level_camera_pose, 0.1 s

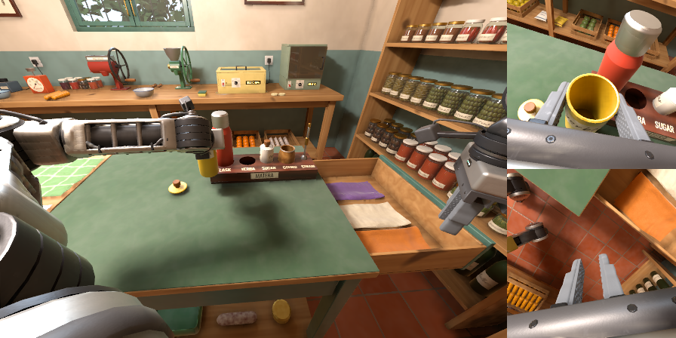R 335 253 214, 2 100 -1, 59 0 80, 22. L -143 256 501, -15 53 84, 98 0 18, 58. Base. Head 35 34. Camera 1234, 0 57 82, 100 0 0
R584563304502600499559500580022 L464564375485553584598500518058 B500500500 E500500

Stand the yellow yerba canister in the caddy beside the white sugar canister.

L472564375483553583598500520053
